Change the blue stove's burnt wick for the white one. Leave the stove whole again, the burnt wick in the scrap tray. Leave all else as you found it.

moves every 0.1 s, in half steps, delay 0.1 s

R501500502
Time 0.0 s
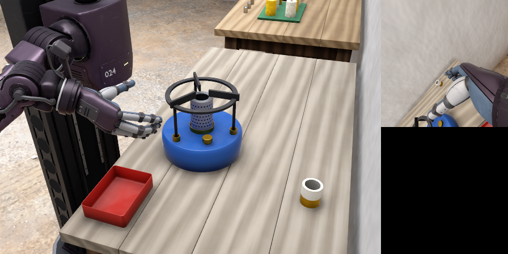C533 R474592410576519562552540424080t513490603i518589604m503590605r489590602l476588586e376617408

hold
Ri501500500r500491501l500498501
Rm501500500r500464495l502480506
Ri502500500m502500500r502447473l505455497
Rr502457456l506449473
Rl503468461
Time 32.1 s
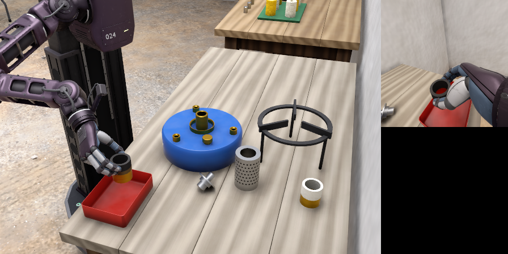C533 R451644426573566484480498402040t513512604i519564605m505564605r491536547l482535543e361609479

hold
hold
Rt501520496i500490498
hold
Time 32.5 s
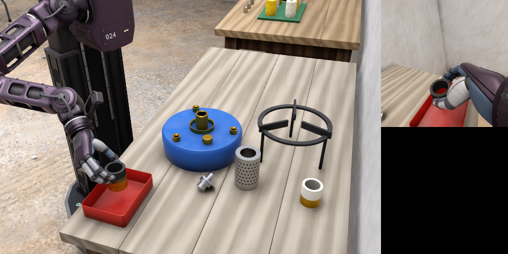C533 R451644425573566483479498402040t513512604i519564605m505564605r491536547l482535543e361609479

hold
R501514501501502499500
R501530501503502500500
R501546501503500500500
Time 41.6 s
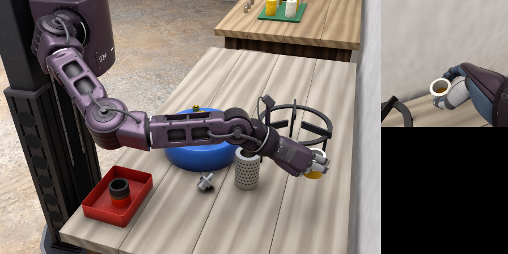C533 R559631428561562549562500422039t513512604i520565605m505565606r492533549l482533544e450612425

R449442595498486500500
R448448600498484500500
R447456602498482502500
R447464602500482502500t502523495r500501499l500501499e485488489
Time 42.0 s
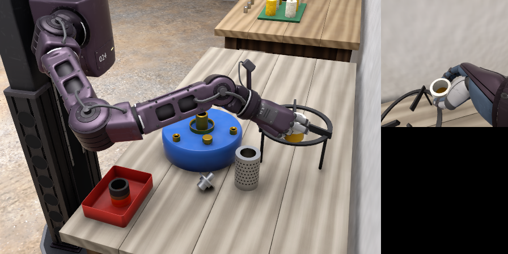C533 R551622445557563553569499427039t512513604i520565605m505565606r492534548l482534544e445610422

R445476604500482500500e490490492
R444490607498482500500e493502497
R445508602498484502500e498512502
R451518595500484502500
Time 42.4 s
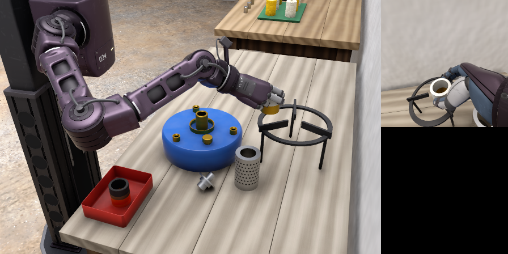C533 R539618465550564558576499435039t512513604i520565605m505565606r492535547l482535543e444610421

R463522574500488502500
R474518551500492500500
R486510530
R494504511500496500500
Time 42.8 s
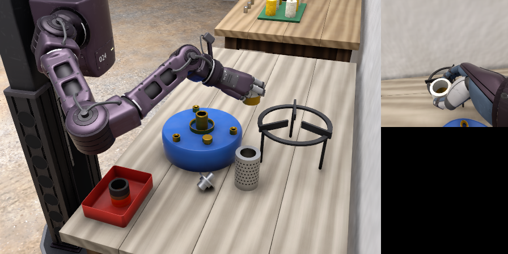C533 R533622478546564561580499441039t512513604i520565605m505565606r492535547l482535543e444613422

R498500502
hold
hold
hold
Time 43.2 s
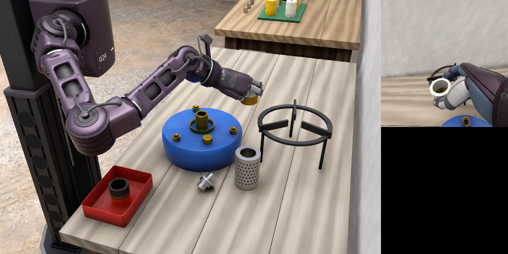C533 R532622478545564562581499442039t512513604i520565605m505565606r492535547l482535543e444613422

hold
R500500502
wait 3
B499503496
B497510486
B494520472
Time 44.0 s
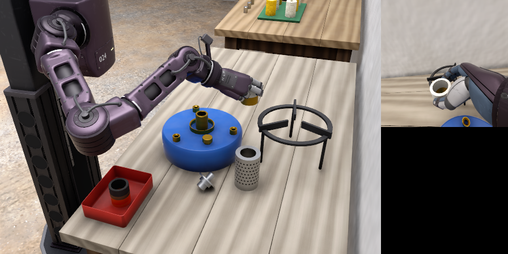C533 R532622477546564561580499440039t512513604i520565605m505565606r492535547l482535543e442613423

B491531458
B488540445
R498498507 B487546437
B486551431
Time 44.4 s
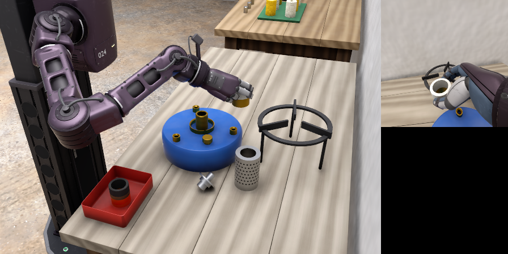C533 R522622476555564553570499429039t512513604i520565605m505565606r492535547l482535543e425613436

B486552429
B486552429
B487548434
B488543441
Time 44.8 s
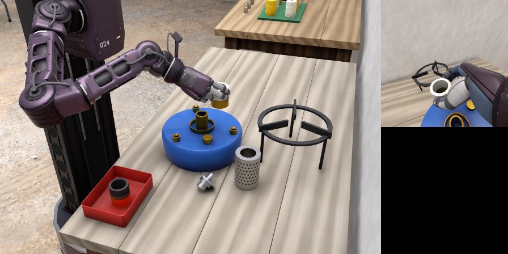C533 R509622476564564542555499417039t512513604i520565605m505565606r492535547l482535543e405614457

B490535451
B492527463
B495517477
hold
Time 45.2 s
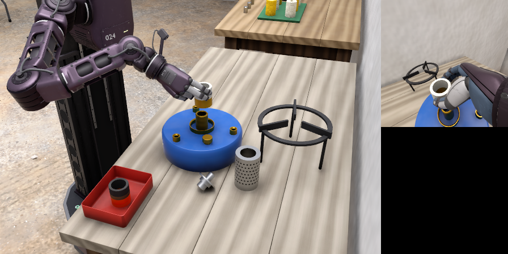C533 R501622477570564532543499410039t512513604i520565605m505565606r492535547l482535543e396613470

hold
hold
hold
hold
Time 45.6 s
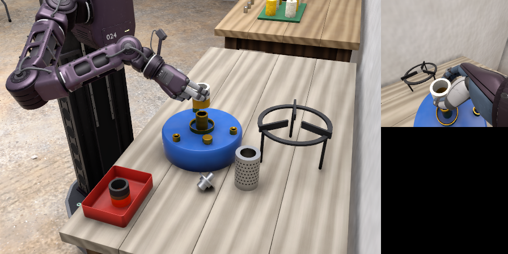C533 R500622476570564532543499410039t512513604i520565605m505565606r492535547l482535543e396613470

hold
hold
hold
R503514503500500503500t503528493i499487498m499485495r499501500
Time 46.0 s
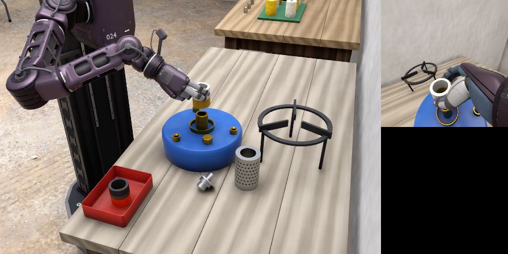C533 R501622476570564532543499410039t512513604i520565605m505565606r492535547l482535543e396613470

R504528504498500504500t503532491i499484497m499483494
R504536504498502504500t503533490
R501536504498502504500m500483494
R500538503t503534490
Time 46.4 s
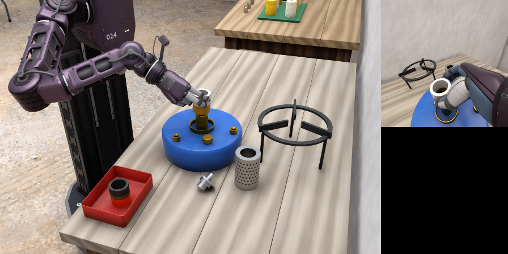C533 R501629477568566531542500409039t512513604i521564605m505564605r491536547l482535543e397616471

R500540503
R500544503
R500550503
R503544503
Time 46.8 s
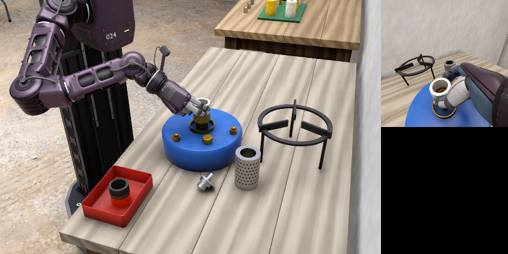C533 R501637477568566531542499409039t514513605i521564605m505564605r491536547l482535543e395620473

R503534503
R501528501
R500524503
hold
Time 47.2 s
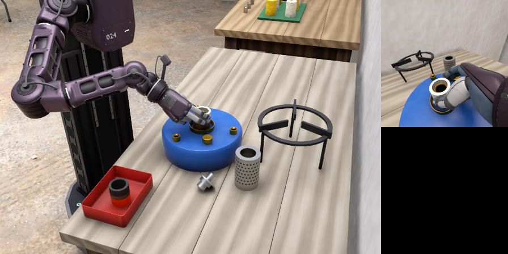C533 R501641477568566531542499409039t514513605i521564605m505564605r491536547l482535543e395623474

hold
R503506503
R503500503
R503500503
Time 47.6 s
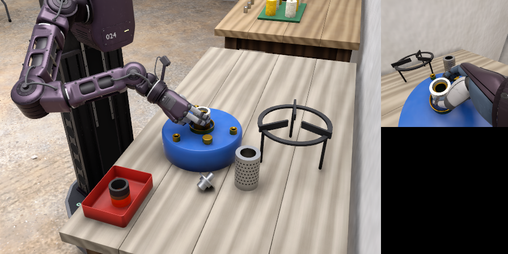C533 R501641477568566531542499409039t514513605i521564605m505564605r491536547l482535543e395623474

R503500503
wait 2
R501500501t500518497i499492499m500491498
R501496501t501500500i500499500m500499500
R501478501t500498500i500502500m500502500e500482492
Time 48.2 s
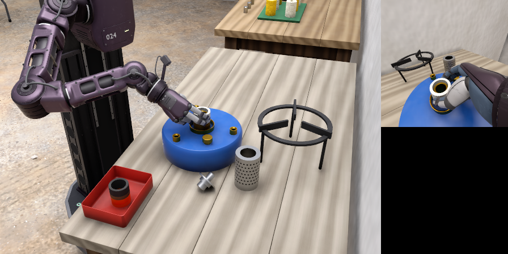C533 R501641477568567531542500409040t513512605i521565605m505565605r491536547l482535543e395623474

R501458501t500496500i500504500m500504500
R498446489500502500500t500491500i500510500m500510500r500500501l500500501
R493452468499504501500t500483499i499516500m500516500r500499504l501498502
R490472437499508501500t500488500m500512500l501498504
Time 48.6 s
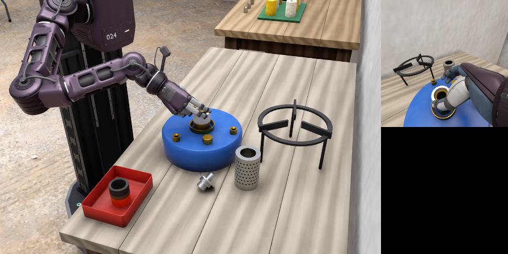C533 R501632474568567530541500409061t513502605i521575606m505575606r491536549l482534544e395617472

R485498411500512503500t500495500r500499505l500499503
R481514397498514504500r500500503l500500502
R478524391498516504500l500501503
R481536394498516504500r500500502e492494500
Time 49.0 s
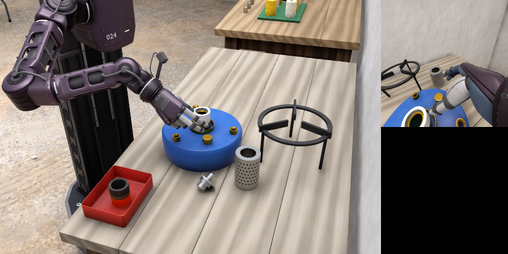C533 R497634451569569523531500405073t513496605i520582606m505581605r491535553l482533548e392615471

R483550403498514504500l500500501
R485562414497512503500l500500501
R487570428499512501500r500499501
R490560447499510501500
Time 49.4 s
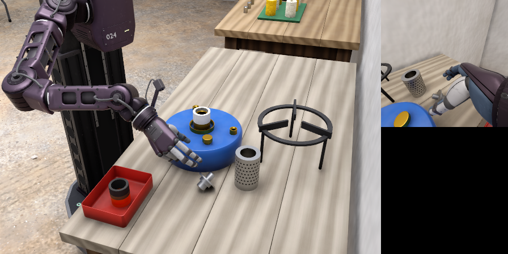C533 R494647434569570517523500403073t513496605i520582605m505581605r491534555l481534549e393616472

R493542466
R497522487l501499500
hold
R500498503l501499501
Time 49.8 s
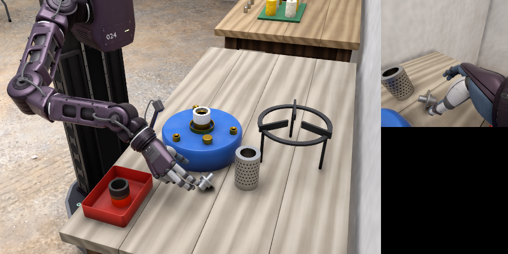C533 R493651431569570516522500402073t513496605i520582605m505581605r491534556l482533550e394618472

hold
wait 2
R503496503498498507500t500505500i500495500m500494500
R507494505497494511500t500511500i500489500m500488500
R512492508493490519500t499511500i500489500m500488500
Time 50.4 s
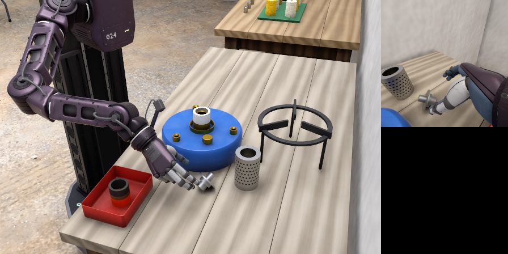C533 R493651431566573516524500403062t513501605i520577606m505576605r491534556l482532550e396617472

R516490509491486526500t499510500i500489500m500488500
R518488511490484531500t500510500i500490500m500495500
R519490512490484531500i500495500m500495500
R519492512488484532500t500502500i500496500
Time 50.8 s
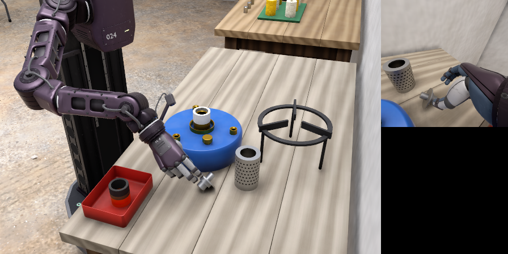C533 R496650432549585517534499406038t513514605i520564606m505565606r491534556l482532550e402613470

R521490511490484533500i500499500m500499500
R519492512490484533500t500507499i499495499m500496499r500500499l500501499
R519492512488482532500t500501500i500499500m500499500r501500500l500501500e550470499
R519494512488482532500t500501500r501500500
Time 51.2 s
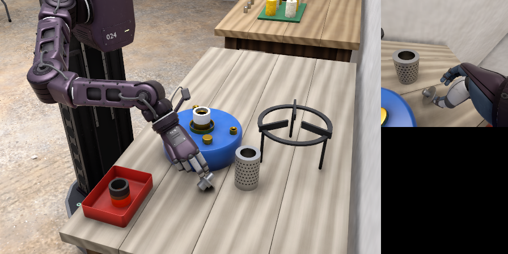C533 R500649434524596514546501411032t513517605i520561605m505562605r492534555l482533550e412608470

R521494511490484531500i500502500r500500501
R522494513491484532500r499500500
R520494514490482533500
R520494514488482532500l500499500
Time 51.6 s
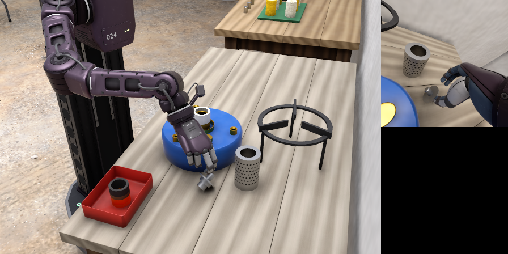C533 R503648436500600509555507417034t513516605i520563605m505562605r491534556l482533550e423603472

R519496512488484532500
R519496512490484531500
R518496514490486528500
R512494511492488521500
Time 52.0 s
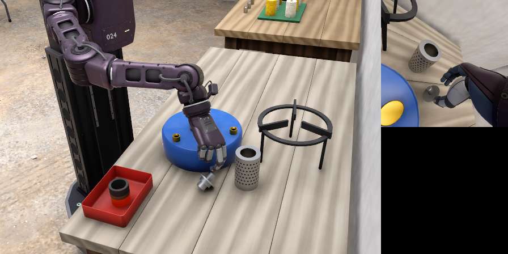C533 R506648438482598502561513422034t513516605i520563605m505562605r491534556l482533550e434600476

R508496509495492515500
R504498504
hold
hold
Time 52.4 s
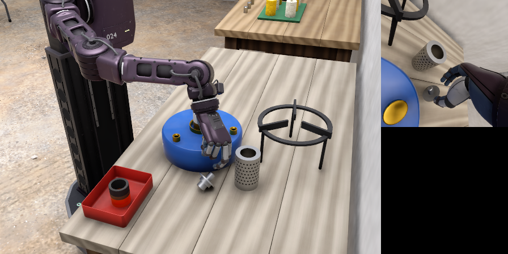C533 R507647439475597499563515424034t513516605i520563605m505562605r491534556l482532550e438599478

R500516503
R501532501
R501544501
R500544503
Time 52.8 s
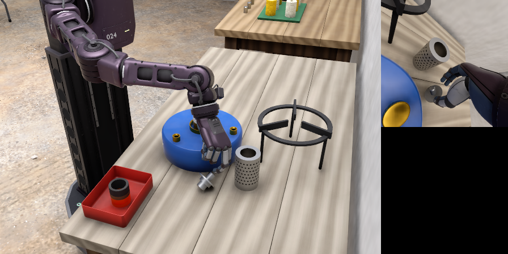C533 R507654438475597499563515424034t513516605i520563605m505562605r491534556l482532550e439602479

R500540503
R500534503
R500520503
hold
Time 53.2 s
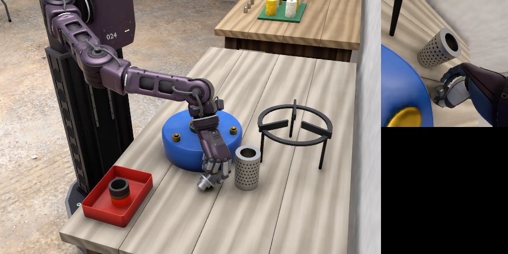C533 R507660439475597499563515424034t513516605i520563605m505562605r491534556l482532550e439605480

hold
hold
hold
hold
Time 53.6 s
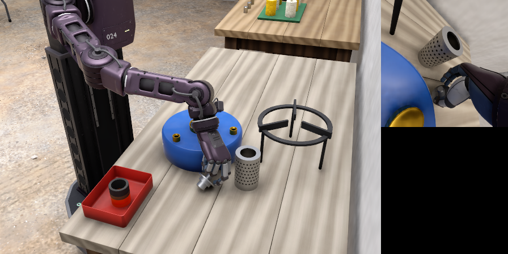C533 R507660439475597499563515424034t513516605i520563605m505562605r491534556l482532550e439605480

hold
R499498501
hold
hold
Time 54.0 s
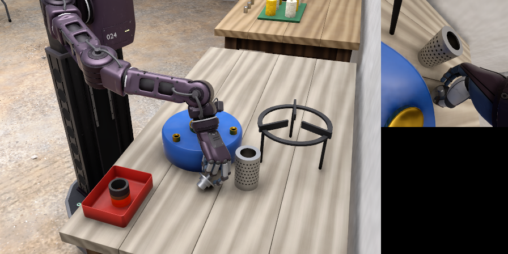C533 R507660438475597499563515424034t513516605i520563605m505562605r491534556l482532550e439605480

hold
Rt500513500i500489500m500488500
R500498503
Rt500512499i500488500m500488499
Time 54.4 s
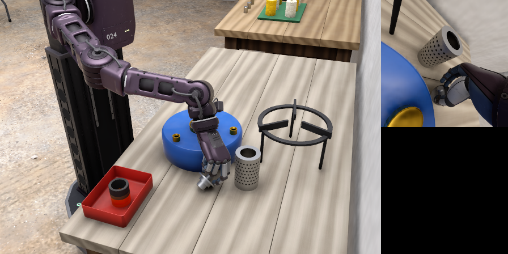C533 R507660438475597499563515424017t512524605i520555605m505554606r491534556l482532550e439605480

Ri500495500
Rt500503499i500500499m500499499
Rt501508498i499499499m500498499r500500499l500500499
Rt501512496i499496498m500495498r500500497l501500498
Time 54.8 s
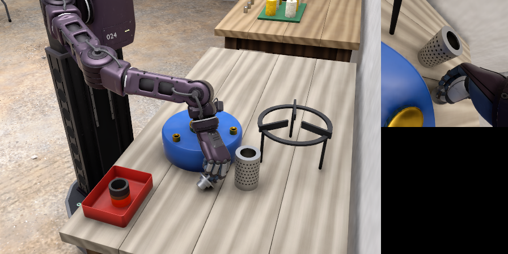C533 R507660438475597499563515424012t513527605i520553605m505551605r491534555l482532550e439605480

Rt501513496i499494498m500494497
Rm500493497l501501498
Rr500500498l501500498
Rr500500498
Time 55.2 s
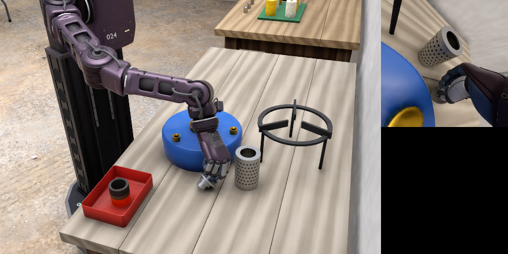C533 R507660438475597499563515424010t513528604i520552605m506551605r492533551l482533546e439605480

Rr500500498l500500498
hold
Rr500500498l500500498
hold
Rr500501498l500501498
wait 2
R500494503
R500486503r500501499l500501499
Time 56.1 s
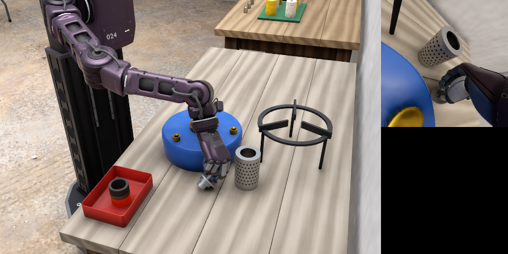C533 R507660438475597499563515424010t513528604i520552605m506551605r492534548l482534544e439605480

R500476503
R500472503
R500462503
R500448503e496470493
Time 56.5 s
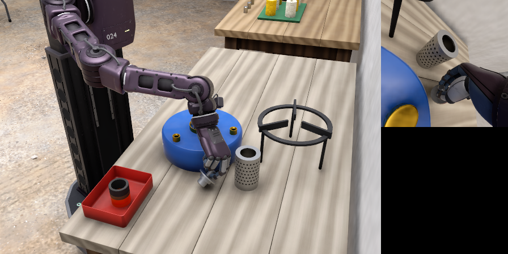C533 R507656439475597499563515424010t513528604i520552605m506551605r492535548l482535543e438603479

R500444503r500501499e496468493
R500450503e496472496
R500466503
hold
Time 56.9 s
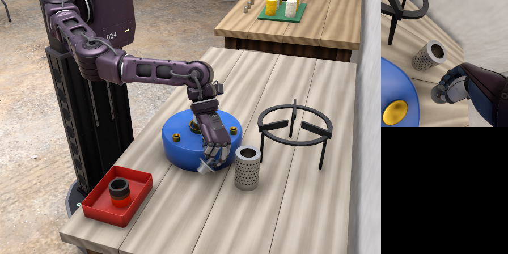C533 R507646438476597499563515424010t513528604i520552605m506551605r492536547l482535543e438598478

hold
hold
R498484510500502494500e486488491
R496468520505504488500e468478483
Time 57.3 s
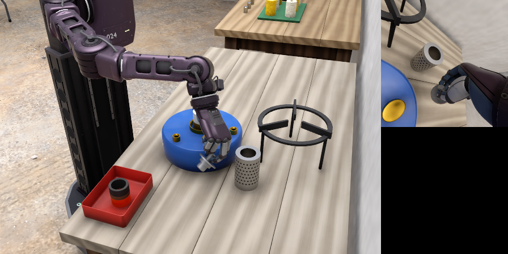C533 R507644439476597499563515424010t513528604i520552605m506551605r492536547l482535543e437597477

R491448532508508479500e455462473
R488440543513510472500
R489440550515510468500
R488444553516512467500
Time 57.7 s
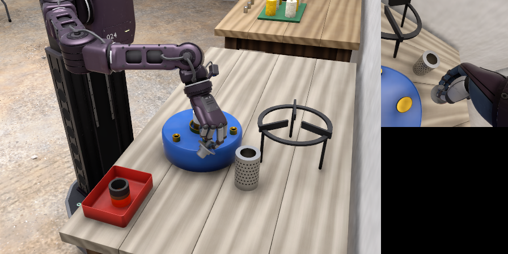C533 R506635445491599506561510421010t513528604i520552605m506551605r492536547l482535543e426591472

R488454553516512467500
R488462553516512467500
R488472553516512467500
R487478552516512467500e444484488
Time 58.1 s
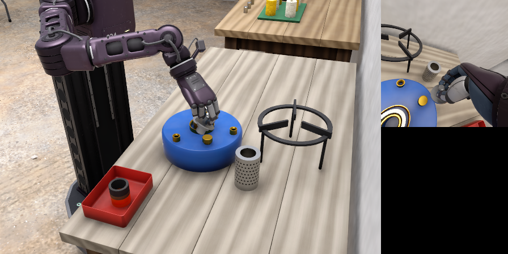C533 R504625457518597517555504417010t513528604i520552605m506551605r492536547l482535543e415592468

R488484553516512467500e444486491
R487486554516512467500
R487490554516512467500
R488488553515512465500
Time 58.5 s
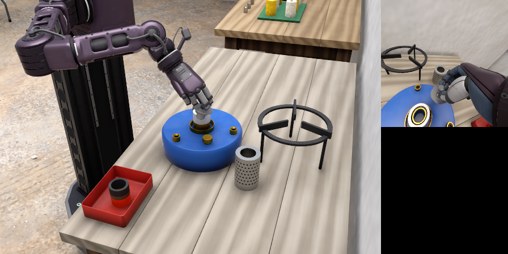C533 R502623466539589524549502413010t513528604i520552605m506551605r492536547l482535543e405592467

R490490549515510468500
R492498545513508472500
R494514532510506481500
R498526518505504490500
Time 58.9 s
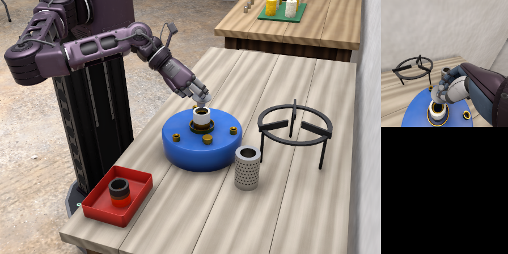C533 R501622476558576528543500410010t513528604i520552605m506551605r492536547l482535543e400598467

R500522508502502496500
hold
hold
hold
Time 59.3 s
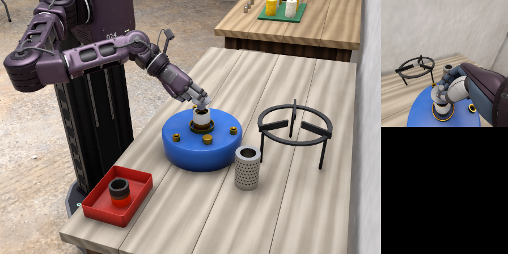C533 R501625477561574528542500409010t513528604i520552605m506551605r492536547l482535543e399600467

R500500503494500500500
R501504504490498498500
R501510504490498498500
R501516504492500500500
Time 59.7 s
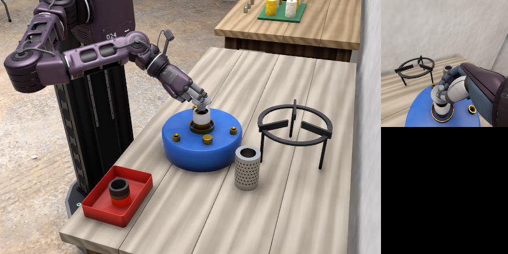C533 R501627477561575525543495410010t513528604i520552605m506551605r492536547l482535543e399601467

R500522503
R500526503
R501526501
R501524501
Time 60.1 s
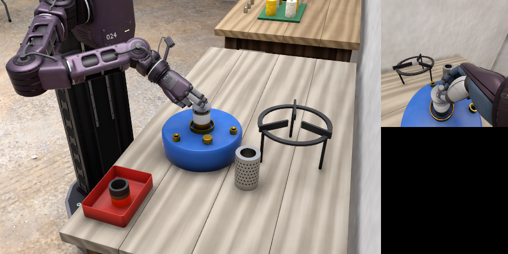C533 R501631477561575523542494410010t513528604i520552605m506551605r492536547l482535543e399604468

R500516503
hold
hold
hold
R501500501t500506499i500498500m499497499
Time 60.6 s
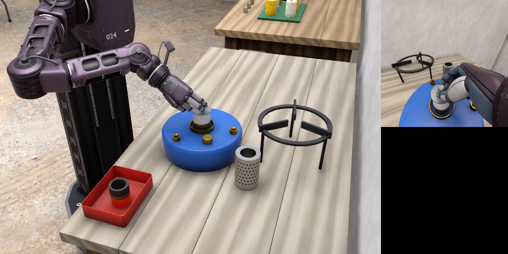C533 R501633477562575523542494410010t513528604i520552605m506551605r492536547l482535543e399605468

R501494501t499500500i500499500m500499500
R501478501t500498500i500502500m500502500
R503460500t500496500i500504500m501504500
R508448491500502497500t500489500i500511500m500512500r500500501l500500501
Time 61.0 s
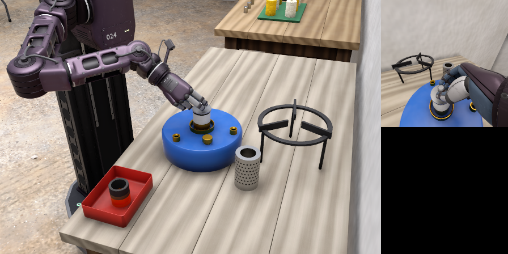C533 R501628477562575524542494410017t513525605i520555605m506554605r492536547l482535543e399603468

R514450477502504496500t500478500i500522501m500522500r500498505l501498502
R531468451505506493500t500471500i500527501m499529500r500499504l501498504
R547490426508510491500i500518500r500498504l500499503
R555508411509512486500i500510499r500499504l500500502e532510503
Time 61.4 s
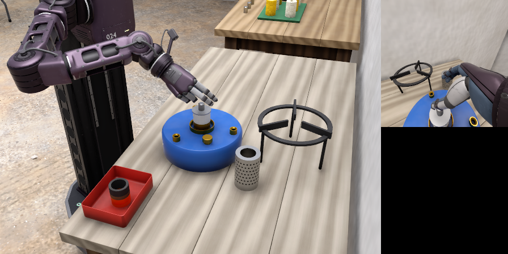C533 R507623467566572523538495408071t513497605i520581606m505581606r492534551l482533546e403601468

R556518407509514486500r500500504l500500503e537512505
R553534410508512488500e545520508
R550550418508512488500e548528511
R545564428506512489500r500500501l500500501
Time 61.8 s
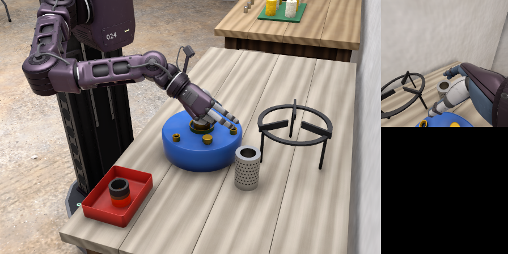C533 R518629449573564522531498405078t513494605i520585606m505585605r492534555l482533549e411605469

R537570440505510490500l500500501
R527558458503508495500
R516542473502504496500
R508522488
